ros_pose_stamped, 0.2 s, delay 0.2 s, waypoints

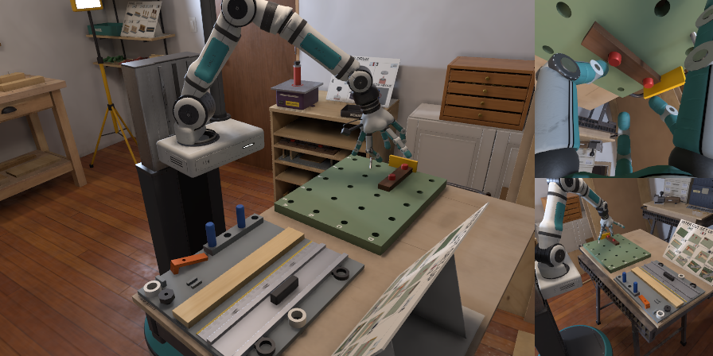R 563 378 998, 31 24 -92, 6 96 27, 69, tips 0 -42 147, 109 -35 133, 25 35 147, -25 34 146, -109 -35 132. Base. Camera 1155 -700 1523, -65 60 -46, 70 72 -5
pose: {position: {x: 0.5633, y: 0.3780, z: 0.9978}, orientation: {x: 0.053, y: 0.978, z: 0.129, w: 0.152}}
gripper: {position: 0.0689}
thumb: {thumb_x: 0.0000, thumb_y: -0.0424, thumb_z: 0.1468}
index: {index_x: 0.1089, index_y: -0.0354, index_z: 0.1327}
middle: {middle_x: 0.0254, middle_y: 0.0349, middle_z: 0.1466}
ring: {ring_x: -0.0245, ring_y: 0.0338, ring_z: 0.1464}
little: {little_x: -0.1094, little_y: -0.0353, little_z: 0.1319}
base: {forward: 0.0000, left: 0.0000, turn_left: 0.000}

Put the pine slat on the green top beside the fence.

pose: {position: {x: 0.5687, y: 0.3150, z: 0.9965}, orientation: {x: 0.112, y: 0.954, z: 0.172, w: 0.216}}
gripper: {position: 0.0701}
thumb: {thumb_x: 0.0000, thumb_y: -0.0433, thumb_z: 0.1468}
index: {index_x: 0.1117, index_y: -0.0366, index_z: 0.1300}
middle: {middle_x: 0.0252, middle_y: 0.0353, middle_z: 0.1465}
ring: {ring_x: -0.0249, ring_y: 0.0345, ring_z: 0.1464}
little: {little_x: -0.1126, little_y: -0.0368, little_z: 0.1290}
